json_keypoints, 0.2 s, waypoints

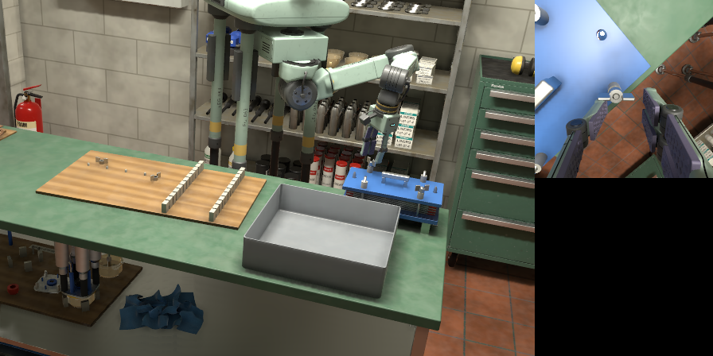R 569 85 160, -14 -2 -99, -99 -7 14, 43. Base. Camera 1988 -1042 870, -80 43 -42, 45 89 7
{"arm": {"points": [585.9, 86.4, 278.9, 600.4, 86.7, 155.6, 537.8, 82.5, 164.5]}, "base": [0.0, 0.0, 0.000]}

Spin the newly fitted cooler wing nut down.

{"arm": {"points": [560.0, 50.7, 277.9, 574.9, 52.2, 154.6, 511.2, 47.8, 163.7]}, "base": [-0.1, -0.2, -0.001]}
